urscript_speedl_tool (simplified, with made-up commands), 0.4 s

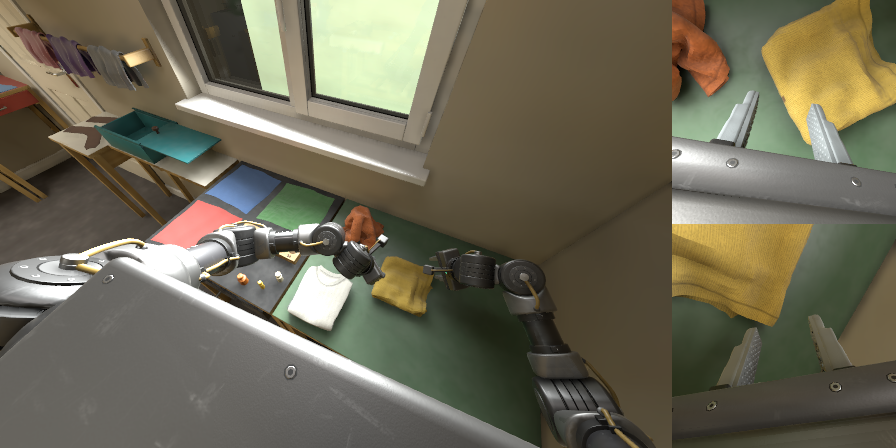R 331 677 329, -2 88 47, -23 -46 85, 50. L 134 676 331, 46 83 31, 44 9 -89, 51. Base. Head 22 53. Camera 787, 0 80 60, 100 0 0

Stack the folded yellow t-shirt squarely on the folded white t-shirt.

right: speedl(in_tool([0.036, 0.046, 0.023, 0.10, 0.08, -0.55]), a=5)
right: rq_move(139)
left: speedl(in_tool([-0.031, 0.021, -0.003, 0.11, -0.06, -0.38]), a=5)
left: rq_move(138)
set_base([0.000, 0.000, 0.000])
set_head([0.00, 0.00])
